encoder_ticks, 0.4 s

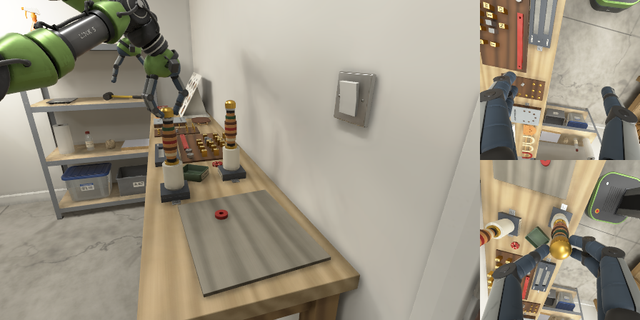R joints -43 38 77 -17 -78 -156, 581 200 248, -1 0 -100, -96 -29 1, 29, tips 0 -24 144, 12 22 146, -12 22 147. L joints 43 76 10 -29 -115 -48, 534 708 297, 0 0 -100, -100 0 0, 126, tips 0 75 145, 12 -74 147, -12 -74 147. Torso joints 780. Base. Camera 475 -524 383, 37 85 -36, 92 -40 0
1562,2476,2921,1858,1161,277,29,0,-24,144,12,22,146,-12,22,147,2536,2908,2167,1721,743,1498,126,0,75,145,12,-74,147,-12,-74,147,780,0,0,2048

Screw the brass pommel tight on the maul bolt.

1577,2465,2941,1952,1189,137,27,0,-22,144,12,21,146,-12,22,146,2536,2906,2171,1720,741,1497,126,0,75,145,12,-74,147,-12,-74,147,780,0,0,2048
